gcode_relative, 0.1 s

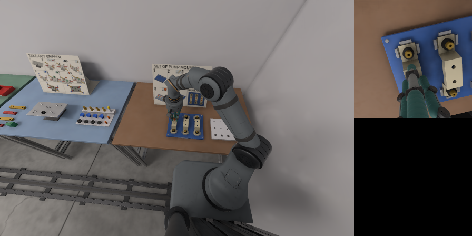R 463 230 908, 1 0 -100, 50 -87 0, 22. Base. Head 5 56. Camera 11 175 1589, 56 5 -83, 9 -100 0

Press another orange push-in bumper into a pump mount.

G91 G1 X0.6 Y-1.5 Z8.5
